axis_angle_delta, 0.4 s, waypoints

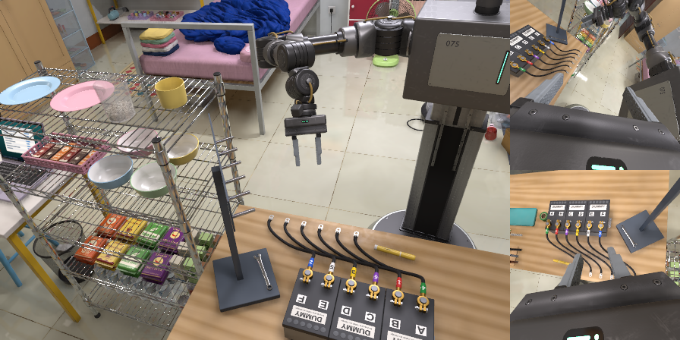R 578 -329 350, 53 29 -80, 44 -90 -4, 46. L 373 131 538, 10 -86 -50, -88 -31 36, 110. Camera 1322 -12 1001, -64 -43 -64, -48 87 -11

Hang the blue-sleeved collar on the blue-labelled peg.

right position: 10.2 3.9 -9.9; rotation: -0.27 0.57 -0.77 14.4
left position: 0.0 0.0 0.0; rotation: 0.04 0.99 -0.10 0.1
